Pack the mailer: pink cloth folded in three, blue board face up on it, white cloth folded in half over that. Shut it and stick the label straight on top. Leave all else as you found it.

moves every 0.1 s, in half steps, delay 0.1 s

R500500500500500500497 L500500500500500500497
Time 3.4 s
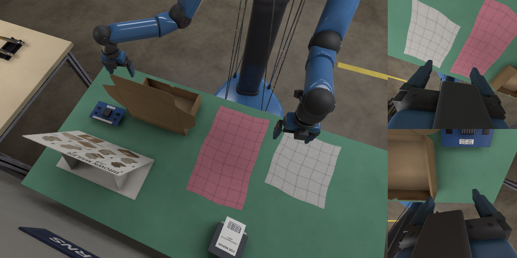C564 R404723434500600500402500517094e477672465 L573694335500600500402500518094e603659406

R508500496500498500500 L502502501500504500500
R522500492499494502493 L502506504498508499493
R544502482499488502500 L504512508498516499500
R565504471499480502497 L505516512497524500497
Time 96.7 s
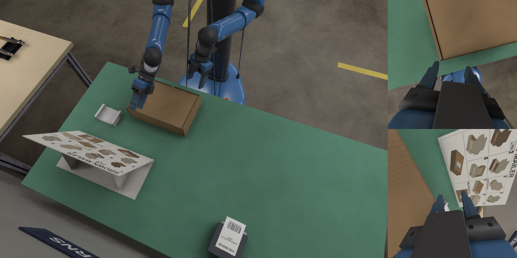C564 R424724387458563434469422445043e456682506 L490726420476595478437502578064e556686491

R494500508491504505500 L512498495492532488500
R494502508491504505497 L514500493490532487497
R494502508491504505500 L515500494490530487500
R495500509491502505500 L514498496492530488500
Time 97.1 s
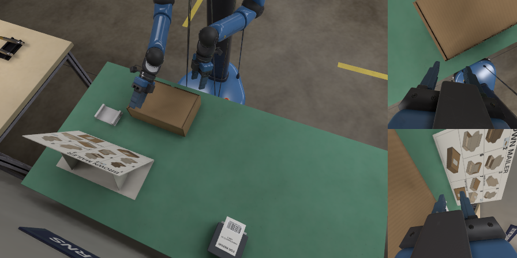C564 R423724389454556431470417452036e456683509 L493726418480595477459514590061e556686491

R495500509491502505500 L514498496492530488500
R494500508492504506500 L515498494492530488500
R494500508492504506500 L514498493492530488500
R495502509491502505500 L512498495490530490500
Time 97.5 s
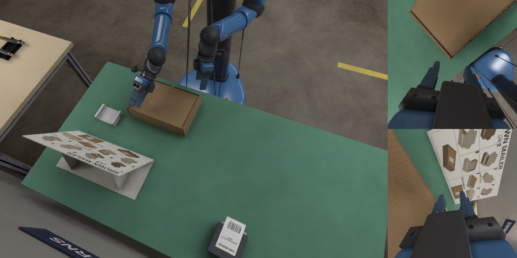C564 R421725390451550429473414458036e456683511 L496725417483595475480521596061e556686492

R495502509491502505500 L512498495490530490500
R494500511491504505500 L514498493492530488500
R495500509491504505500 L514498493490530487500
R495500509491502505500 L512498495490530487500
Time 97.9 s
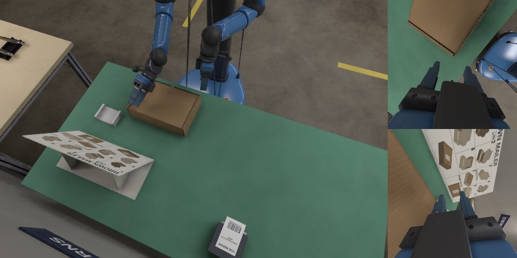C564 R420725392447543427475410465036e457684513 L499725416485595473505528596061e557686493

R494500508491502505500 L512498495492530488500
R494500508493502505500 L512498495492526491500
R496500507495502503500 L508498496495520493500
R499500504495502503500 L507500498497512495500
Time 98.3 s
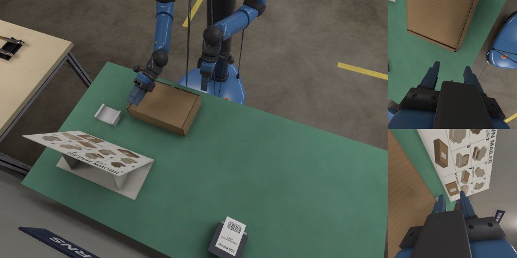C564 R419725394444536425478407471036e457684515 L502725414487594469529533590061e558686494

L503500500497506497500
L500500500
hold
hold
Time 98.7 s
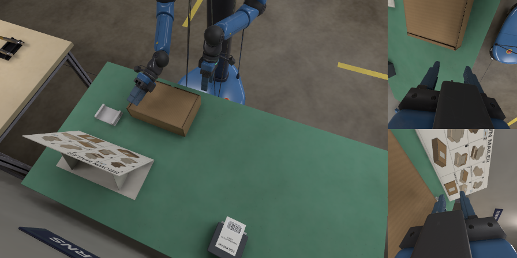C564 R419725395443534425479406473036e457684516 L503725414487594468535534587061e558686494

hold
B502504501
B506510502
B511516504
B515522506
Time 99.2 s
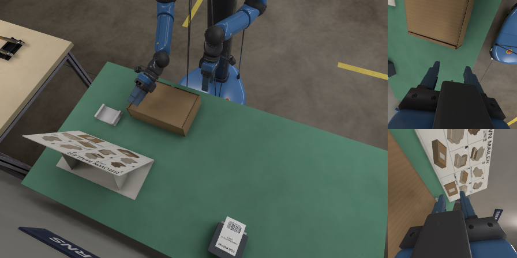C564 R421725392444534425479406474036e460684511 L505724412487594468535534587061e561686491

B519529507
B523535508
B526540510
B529544511
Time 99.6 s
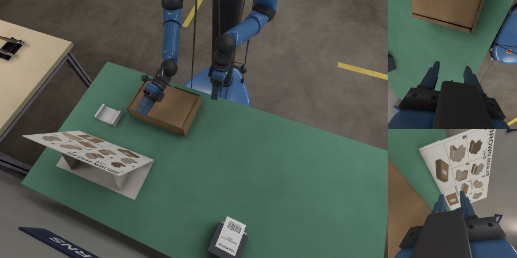C564 R432725378445534424480406473036e467684500 L515725400488594468533534588061e569686481

B532548512
B534552512
B535554513
B536556514
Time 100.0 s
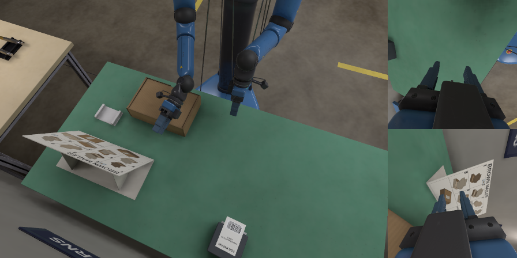C564 R452725354448534422481406472036e483684477 L535724379489594468530534589061e586686462

B537557514
B537557514
B536556514
B535555513
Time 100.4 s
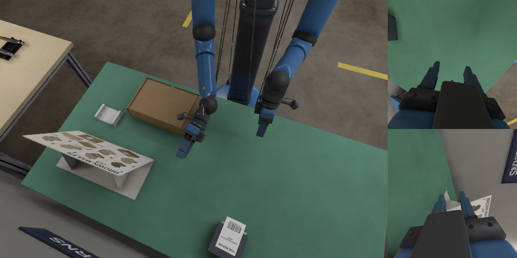C564 R478725327451534419482406471036e503684451 L559725355490594467526534590061e606686441

B534552512
B532549512
B530545512
B527541510
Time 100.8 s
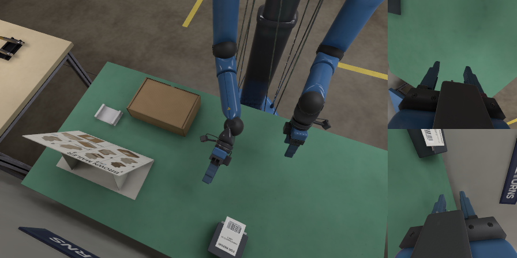C564 R506725300455534417484406470036e527684423 L586725331492594467522534591061e631686417

B524536509
B520531508
B516525506
B512519504
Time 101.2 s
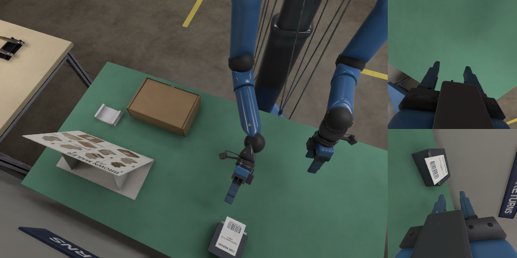C564 R523725284457534416485406470036e540684410 L602725318493594467520534592061e643686406

B508512503
hold
hold
hold
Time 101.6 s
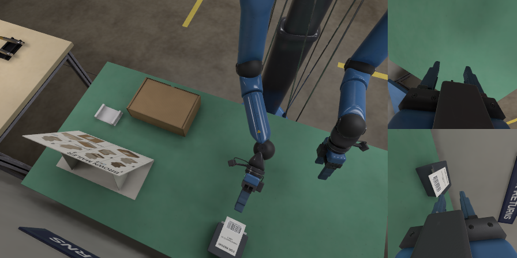C564 R527725280458534416485406470036e542684407 L606725315493594467519534592061e646686404

hold
hold
hold
hold
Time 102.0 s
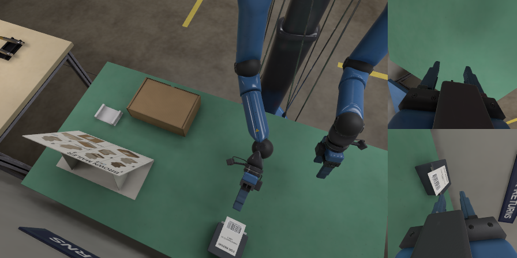C564 R526725281458534416485406470036e542684407 L605725315493594467519534592061e646686404

hold
hold
R503514500
R507532495500498500500
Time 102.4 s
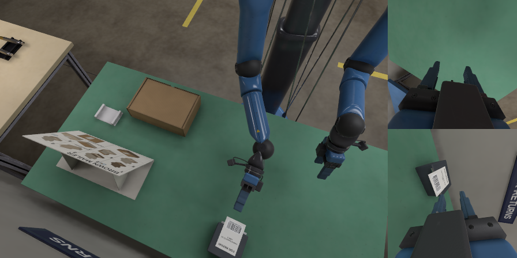C564 R527725281458534416485406470036e542684407 L606725315493594467519534592061e646686404

R510550490
R510564485500498500500
R506556477
R497538472501498498500
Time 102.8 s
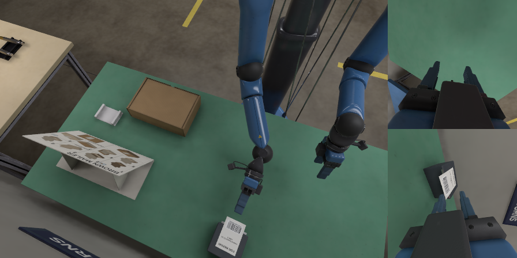C564 R529736278459533415485406470036e543683400 L606725315493594467519534592061e646686404

R488518467
R484506466
R488502474
R493500484
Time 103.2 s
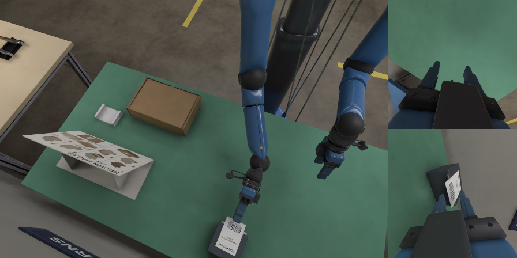C564 R526741270460534415485406470036e544678387 L605725315493594467519534592061e646686404

R496500492
hold
hold
R500498500500500500464
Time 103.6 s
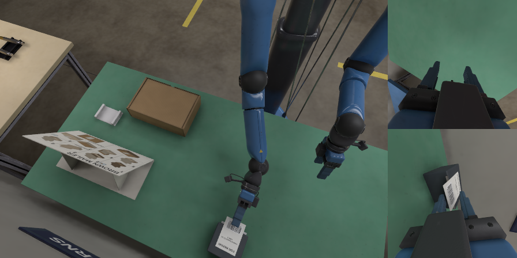C564 R526741269460534415485406469036e543677385 L606725315493594467519534592061e646686404

hold
hold
hold
hold
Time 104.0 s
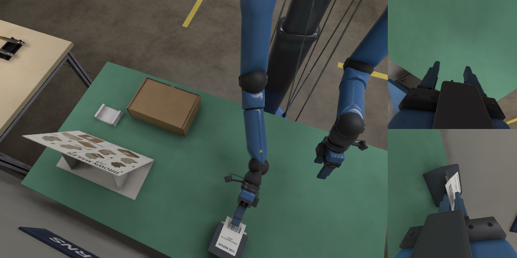C564 R526741269460534415485406469001e543677385 L606725315493594467519534592061e646686404

hold
hold
hold
R500494500
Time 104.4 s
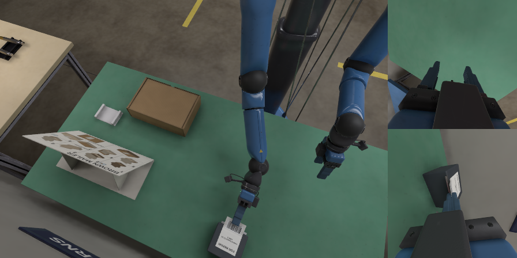C564 R526741269460534415485406469000e543677385 L606725315493594467519534592061e646686404

R500488500
R500478500
R500470500
R502464501
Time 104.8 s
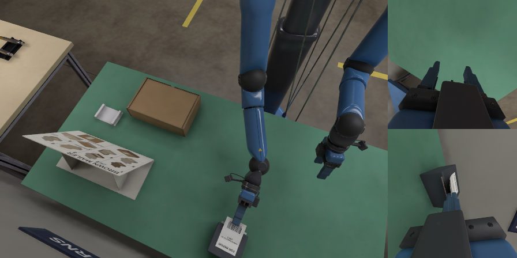C564 R526737269460534415485406469000e543679389 L606725315493594467519534592061e646686404

R502460504
R505452512
R511444522
R515442538499498502500
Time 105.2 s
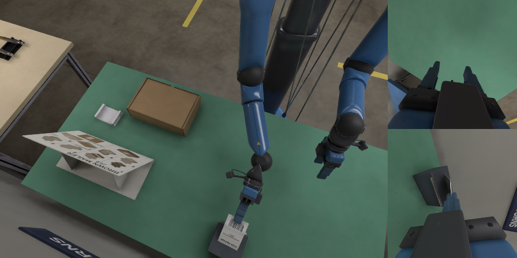C564 R527726271460535415485406469000e543682397 L606725315493594467519534592061e646686404

R517446555499496502500
R518464572500494500500
R516484584500492500500
R513498591499490502500
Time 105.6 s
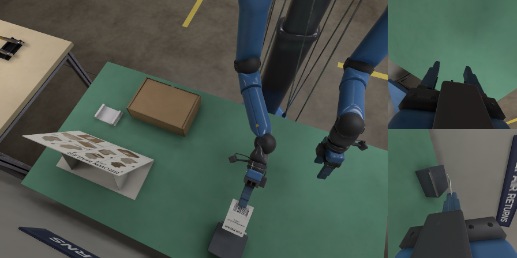C564 R531718284463535414486406468000e542685411 L606725315493594467519534592061e646686404

R513502594499490502500
R514504592499488502500
R514504592500488500500
R515504595500490500500
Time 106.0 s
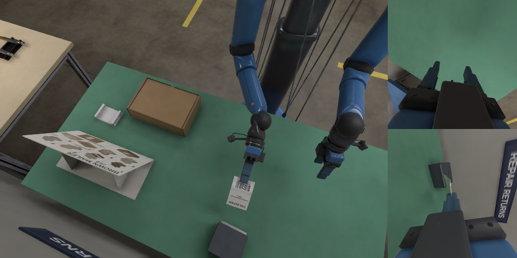C564 R534719308472535411489406467000e538686438 L606725315493594467519534592061e646686404

R515504595499490502500
R514504590499488502500
R512504580500490500500
R510502560500492500500
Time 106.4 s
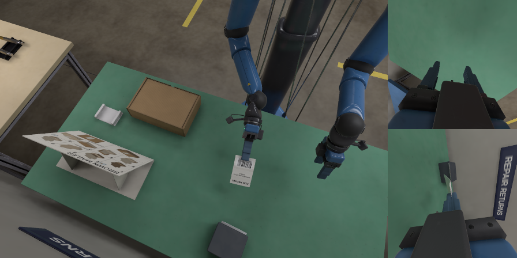C564 R537719328479534409493406466000e533680458 L606725315493594467519534592061e646686404

R507502539
R503502518500498500500
hold
hold
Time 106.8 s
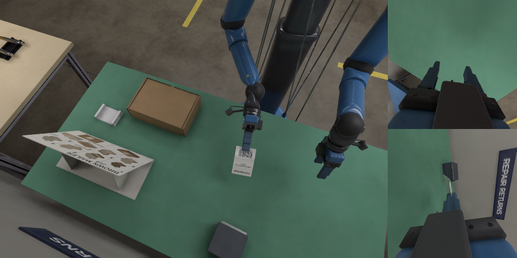C564 R538720333481534408493406466000e531678462 L606725315493594467519534592061e646686404

hold
hold
B499498499
B496493497
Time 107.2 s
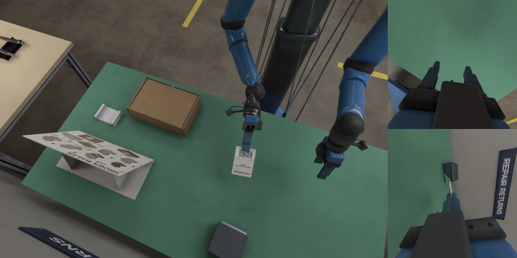C564 R538720333481534408493406466000e531678462 L606725315493594467519534592061e646686404

B493487496
B491482494
B489478492
B487473490
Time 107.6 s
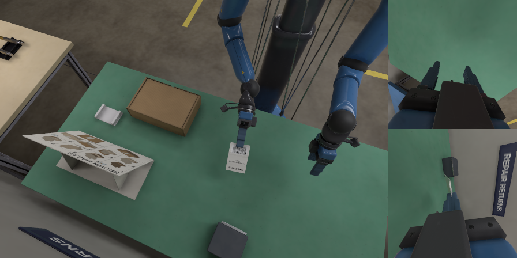C564 R531720339479534408493406466000e527678467 L598725319492594467520534592061e641686407

B484470489
B482467488
B481464487
B480461486
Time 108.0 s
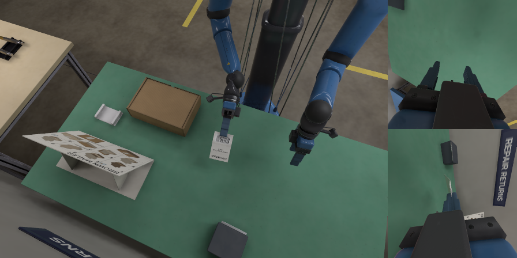C564 R513720353475534409492406467000e513678482 L579725331491594467524534591061e624686418

B479459485
B478458484
B478457484
B478457484
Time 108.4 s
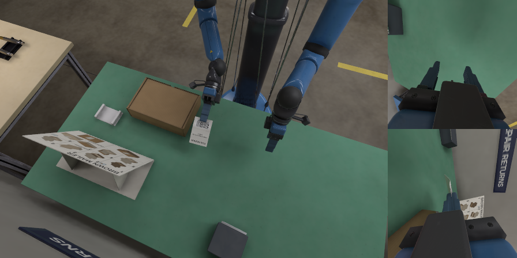C564 R495720369472534410490406467000e503678495 L560725344490594467528534590061e612686427

B478458485
B478459485
B480461486
B481463487
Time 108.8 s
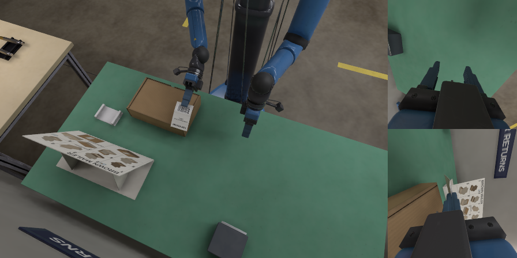C564 R474720389467534412488406468000e487678518 L538724361488594468533534588061e591686443

B482466487
B484470488
B487474490
B489478492
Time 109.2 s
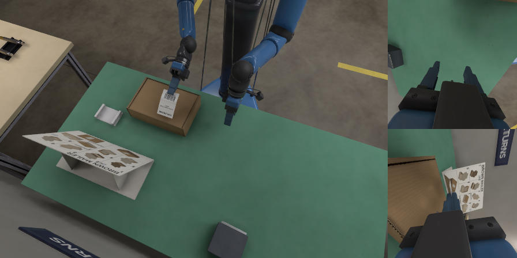C564 R461720403464534413487406468000e479678529 L524724372487594468536534587061e582686451

B491483494
B494487496
B496492497
R501500498
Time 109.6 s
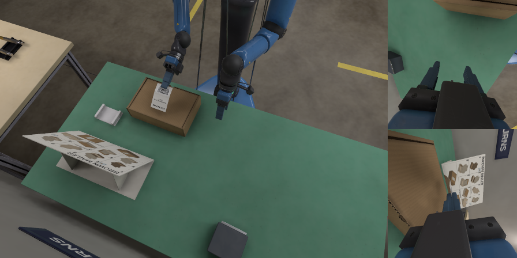C564 R455720410463534414487406468000e474678537 L517724378487594468537534586061e575686457

hold
hold
hold
hold
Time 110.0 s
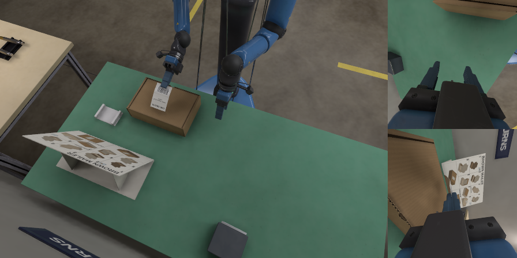C564 R455720410462534414487406468000e474678538 L517725378486594469537534586061e574686457

hold
R497510503
R499524504
R499536507
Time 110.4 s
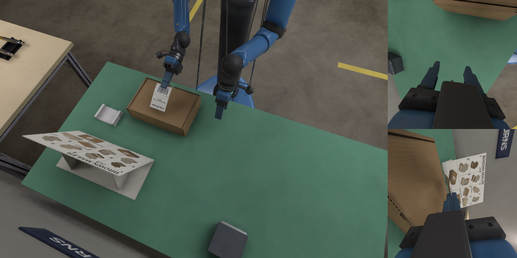C564 R454722411463534414487406468000e474678538 L517725379486594469537534586061e574686457

R500546510
R501548511498500499500
R504542514
R505536512
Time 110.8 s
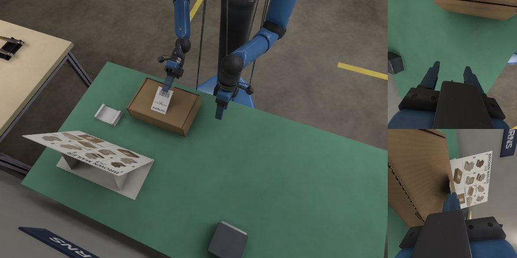C564 R455732413463534414486406469000e474679536 L517725378486594469537534586061e574686457

R502530510
R502520507
R502512504500500500512
R502506501
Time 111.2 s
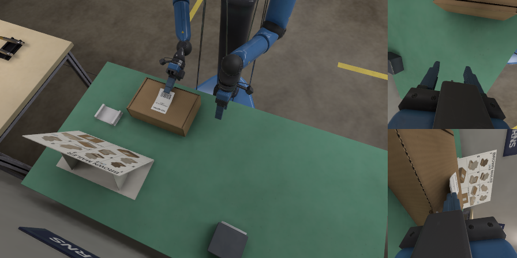C564 R455737415463534414486406469000e473679535 L517725378486594469537534586061e574686457

hold
hold
hold
R502500504
